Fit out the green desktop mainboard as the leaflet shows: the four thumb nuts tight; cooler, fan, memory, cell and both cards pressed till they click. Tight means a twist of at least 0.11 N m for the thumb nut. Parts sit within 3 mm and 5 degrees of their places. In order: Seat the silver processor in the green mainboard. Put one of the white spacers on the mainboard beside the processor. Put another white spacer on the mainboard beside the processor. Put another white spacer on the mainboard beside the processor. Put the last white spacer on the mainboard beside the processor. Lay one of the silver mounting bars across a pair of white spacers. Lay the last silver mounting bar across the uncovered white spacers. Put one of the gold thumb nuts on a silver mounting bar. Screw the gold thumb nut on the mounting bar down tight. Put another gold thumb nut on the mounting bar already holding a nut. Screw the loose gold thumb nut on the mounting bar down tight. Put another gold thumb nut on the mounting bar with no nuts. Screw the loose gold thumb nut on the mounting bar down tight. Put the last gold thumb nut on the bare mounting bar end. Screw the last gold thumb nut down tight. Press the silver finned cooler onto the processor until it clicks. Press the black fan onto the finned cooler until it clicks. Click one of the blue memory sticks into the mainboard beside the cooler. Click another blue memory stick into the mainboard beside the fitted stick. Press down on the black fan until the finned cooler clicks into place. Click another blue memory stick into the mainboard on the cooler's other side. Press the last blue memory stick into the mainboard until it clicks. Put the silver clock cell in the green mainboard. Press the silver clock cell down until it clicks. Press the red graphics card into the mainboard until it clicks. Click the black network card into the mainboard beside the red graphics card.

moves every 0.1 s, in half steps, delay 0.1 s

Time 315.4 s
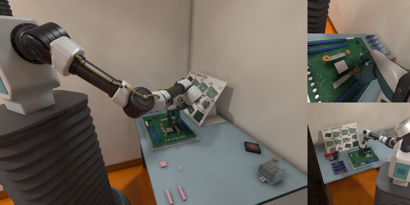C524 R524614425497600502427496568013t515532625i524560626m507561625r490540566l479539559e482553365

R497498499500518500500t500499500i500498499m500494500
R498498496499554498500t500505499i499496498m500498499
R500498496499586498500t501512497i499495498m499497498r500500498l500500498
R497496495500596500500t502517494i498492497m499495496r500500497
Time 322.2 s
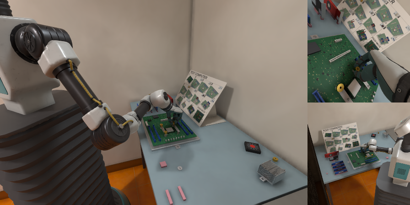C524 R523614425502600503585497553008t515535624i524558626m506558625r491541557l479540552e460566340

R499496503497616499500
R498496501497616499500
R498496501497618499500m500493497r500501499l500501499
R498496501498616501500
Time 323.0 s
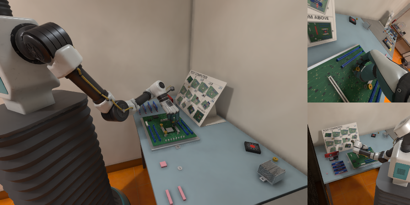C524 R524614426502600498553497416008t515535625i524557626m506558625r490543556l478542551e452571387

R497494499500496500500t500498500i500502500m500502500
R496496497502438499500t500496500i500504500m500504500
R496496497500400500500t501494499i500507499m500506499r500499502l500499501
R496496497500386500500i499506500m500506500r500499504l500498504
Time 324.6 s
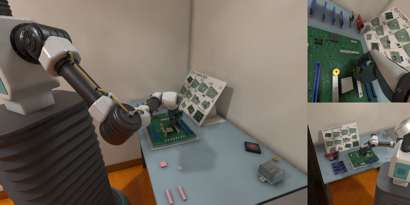C524 R523614425502600503529497596021t515529624i523565626m506565625r490540566l478540559e471555334

R501496502501422502500
R501496502501418502500
R501496502501416502500
R501496502501408502500
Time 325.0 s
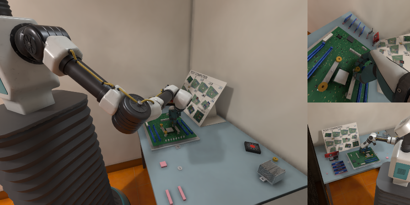C524 R524614425500600503476497597020t516530624i523565626m506565625r490540566l478540559e479551341

R499496503501400502500
R497496504501420502500
R493496503499458503500t499499500
hold
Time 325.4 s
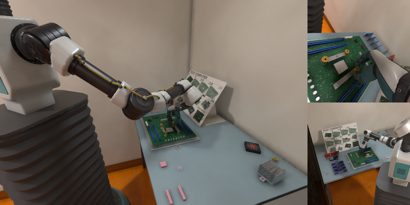C524 R524614425498600503428496569020t515530624i523565626m506565625r490540566l478540559e482553362

R495494498
hold
hold
R498496501t500502500i500497500m500498500
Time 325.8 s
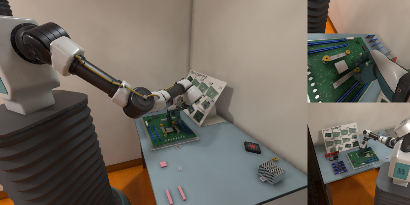C524 R524614425497600502427497568021t515529624i523565626m506565625r490540566l478540559e482553365

R498496501500502500500t500504500i500494500m500495500
R498496501500504500500t500504500
R497496499500512500500t500504500i500494500m500495500
R499498498500546500500t500499500i500494500m500495500
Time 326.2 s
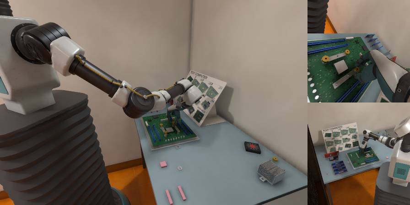C524 R524614426497600502428496569014t515532624i524560626m506560625r490540566l478540559e482553364

R498498496499582498500i500499500m500495500
R496498495500598500500t501506498i499497498m500499499
R496496495502592499500t501512497i498493497m500497497r500500497l501500498
R497496499502586499500t502516495i498491497m500494496
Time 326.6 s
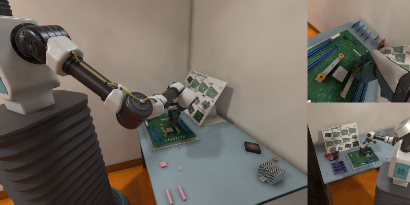C524 R524614425499600502471497596011t515533624i524558626m506559626r490540566l478540559e480552348

R496496502502582499500m500492496r500500497l501500497
R496496502502580499500t502512496r500500497
R496496502502578499500r500500497l500500498
R496496502500580500500i498491496r500500497l500500498
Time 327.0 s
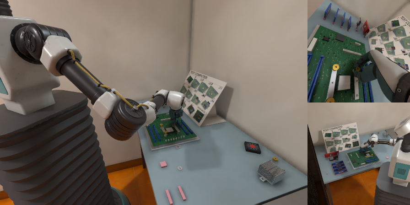C524 R523614425500600503524497597009t515535624i524558626m506559625r490540562l479540556e475552335

R496496502500584500500r500500497l500501498
R496496502499590498500
R496496502499602498500r500501497l500501498
R498496501499614498500
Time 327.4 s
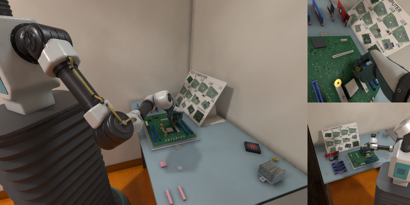C524 R523614425502600503573497568009t515535624i524558625m506559625r490540559l479541554e464563337

R499496503497618499500
R499494503497616499500t502513496r499501499l500501498
R498494501498616501500
R498496501498616501500
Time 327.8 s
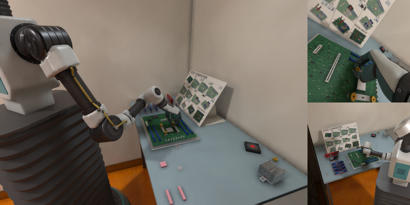C524 R523614426503600501600497497009t514535624i524558625m506559625r490541557l478542551e450575358

R498496501498616501500m499493497r500502499
R498494501497614499500
R498494501497616499500
R497494499498596501500t503508498i499496499m500496498
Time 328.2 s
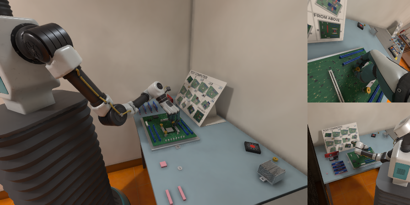C524 R524614426502600498569497428009t513534624i524557625m506559625r490543556l478542551e450573382

R496494497498554501500t501501500i499500500m500499500r500499500
R494494496500496500500t502498500i500502500m500501499
R494496496500442500500t502496500i500504500m500503500
R495496498500404500500
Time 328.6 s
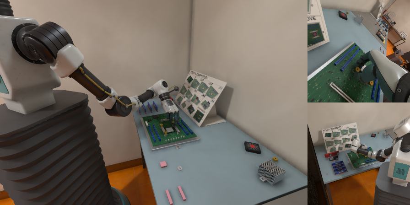C524 R524614426501600497548497413013t513532624i524560625m506561625r490542556l478542551e455568392

R497496499500388500500m500502500
R497496499502386499500i500501500
R499498498502386499500
R499498498502386499500i500502500m500501500r500499502l501498502
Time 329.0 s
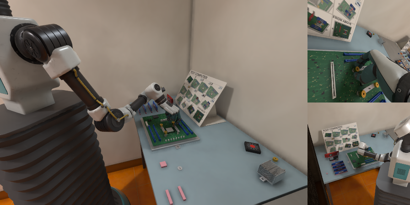C524 R523614426503600499594497467018t514530624i524562625m506564625r490542556l478542551e449575374

R499496498502386499500t501500500r500498506l501498505
R497496499502384499500r500499505l500499504
R498496501503386501500t501499500i500501500l499501504
R498494501503404501500r500500502l500499504
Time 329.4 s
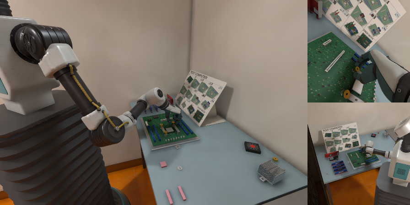C524 R523614425503600500591497542019t514530624i524564625m506564625r490541561l478540555e454573350

R498494501503446501500r500500502
Rr500500502l501499503
Rr500500502
R497496504502500499500r500500502
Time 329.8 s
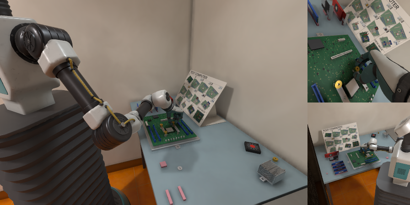C524 R523614425502600502572497569021t515529624i524564625m506564625r490541564l479539559e462564338

Rr500500502
hold
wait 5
R498498501502500499500t500504501i500495500m500495500
R498500501503500496500
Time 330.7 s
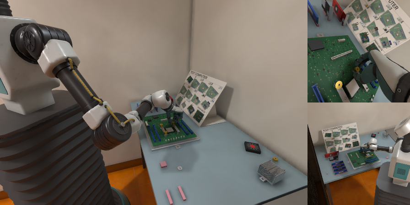C524 R523614425503600503572496569021t515529624i524564625m506564625r490541566l479539560e462564338

Rt500504500i500495500m500495500
Rt500506500i500494500m500495500
Rt500503500i500499500m500499500
Rt501509497i499496498m500496498r500500499l500500499
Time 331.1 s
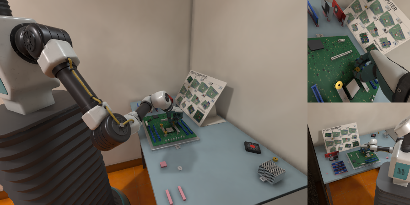C524 R523614425504600504572494569012t515533625i524559626m506559626r490541566l479539560e462565338

Rt503519493i498492496m500491495r500500497l500500497
R498498501500512500500t503525489i497488495m499487493l501500497
R498498501500532500500r500500497
R498498501500550500500i497487495r500500497l501501497
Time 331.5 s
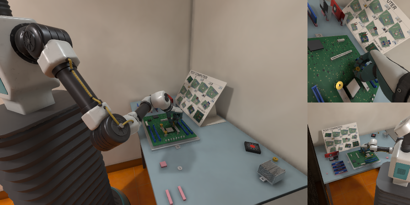C524 R523614425504600504575494566008t514536624i524558625m506559625r490541563l479539557e461565338

R499498503500556500500t505523491m500487494
R498496501500550500500r500500497l500500498
R500496500498536501500t507523491i498489496r500500497l500500498
R499498498497526499500
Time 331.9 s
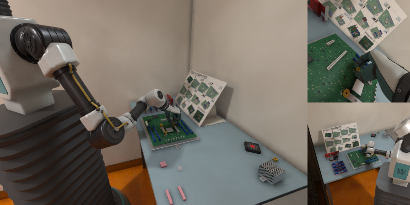C524 R523614426505600503593494537008t511535624i524557625m505560625r490541560l479540554e454572346

R497498499499520498500t509524490m500486493r500501498l500501498
R496496502500520500500
R497496504500518500500t509521492m500491496r499501498
R497496504500526500500t509523490i497486494m500490495r499501499l500501499
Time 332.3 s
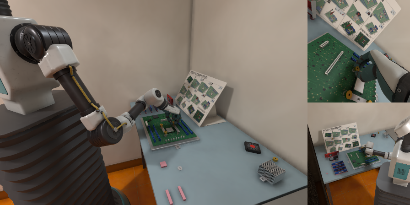C524 R523614425505600502597495523007t512536623i525559625m506557624r490541557l479541552e452574351

R497496504500540500500
R500496504500552500500r500502499
R500496504500558500500t508523491i496487495m499488494
R499496503499550498500
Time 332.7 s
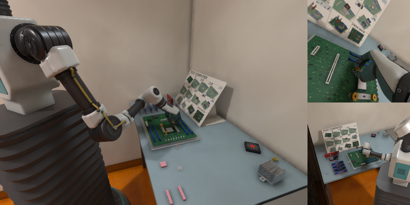C524 R523614426505600500600495496007t513536623i525557625m507559625r490543556l478542551e449576359

R499496503497538499500
R498498501498526501500t510523491i497489496
R497496499500520500500
R497496499500518500500t512524490i497491496m498485493
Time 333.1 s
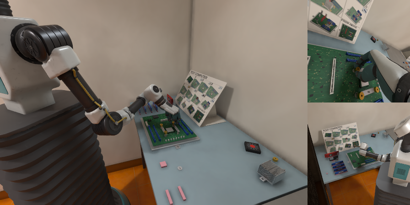C524 R523614426505600499596495472007t511536623i524555625m507559625r490543556l478542551e447576369

R497498499500520500500
R498496501500520500500
R497496499500520500500
R499496498500520500500
